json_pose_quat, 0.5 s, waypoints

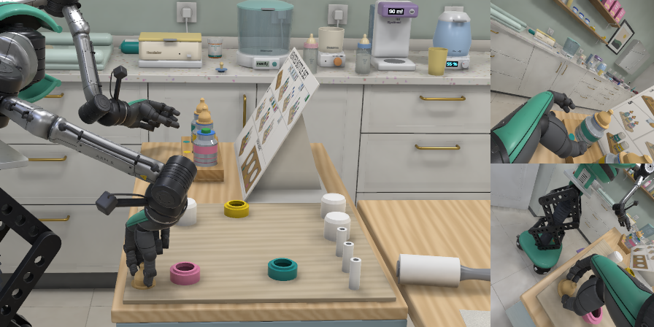R 69 -611 30, 0 0 -100, 17 99 0, 30, tips 15 24 124, 24 69 126, 6 69 125, -10 40 66, -22 39 60. L 503 -5 89, 80 -48 -36, -51 -86 -1, 66, tips 15 -6 124, 24 -87 126, 6 -87 125, -10 -40 66, -22 -39 60. Base. Camera -542 -1703 642, 57 76 -32, 80 -59 2
{"right": {"position": [0.069, -0.611, 0.030], "rotation": [0.001, 0.085, 0.996, 0.001], "gripper": 0.030, "thumb": [0.015, 0.024, 0.124], "index": [0.024, 0.069, 0.126], "middle": [0.006, 0.069, 0.125], "ring": [-0.010, 0.040, 0.066], "little": [-0.022, 0.039, 0.060]}, "left": {"position": [0.503, -0.005, 0.089], "rotation": [0.147, 0.795, -0.222, 0.545], "gripper": 0.066, "thumb": [0.015, -0.006, 0.124], "index": [0.024, -0.087, 0.126], "middle": [0.006, -0.087, 0.125], "ring": [-0.010, -0.040, 0.066], "little": [-0.022, -0.039, 0.060]}, "base": [0.000, 0.000, 0.000]}

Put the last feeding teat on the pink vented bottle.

{"right": {"position": [0.069, -0.611, 0.028], "rotation": [0.003, 0.080, 0.997, 0.000], "gripper": 0.009, "thumb": [0.016, 0.035, 0.122], "index": [0.023, 0.061, 0.124], "middle": [0.006, 0.063, 0.124], "ring": [-0.010, 0.040, 0.063], "little": [-0.021, 0.039, 0.057]}, "left": {"position": [0.503, -0.004, 0.088], "rotation": [0.148, 0.797, -0.222, 0.543], "middle": [0.006, -0.088, 0.125], "little": [-0.021, -0.039, 0.060]}}
